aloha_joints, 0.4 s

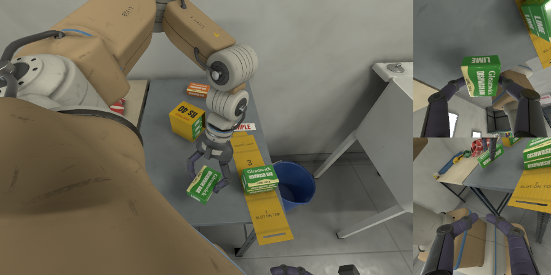R joints 30 26 -51 102 -71 6 151, 200 4 863, -38 81 -45, 83 9 -54, 13, tips 0 -15 146, 0 14 147. L joints 100 46 -119 128 -65 13 -79, 207 260 880, -35 -14 -93, 38 -92 -1, 52, tips 0 34 146, 0 -34 146. Torso joints 513. Base. Head 53 51. Camera 66 62 1376, 37 50 -78, 80 -60 0
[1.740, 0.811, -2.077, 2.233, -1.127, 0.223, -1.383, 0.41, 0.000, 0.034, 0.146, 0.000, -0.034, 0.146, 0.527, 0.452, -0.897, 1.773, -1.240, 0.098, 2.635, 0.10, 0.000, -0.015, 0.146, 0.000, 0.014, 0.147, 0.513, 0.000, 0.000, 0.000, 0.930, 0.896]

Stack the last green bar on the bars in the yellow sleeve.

[1.760, 0.988, -2.044, 2.262, -0.987, 0.138, -0.767, 0.29, 0.000, 0.017, 0.142, 0.000, -0.008, 0.140, 0.528, 0.452, -0.895, 1.777, -1.241, 0.098, 2.640, 0.10, 0.000, -0.015, 0.146, 0.000, 0.015, 0.147, 0.512, 0.000, 0.000, 0.000, 0.929, 0.896]
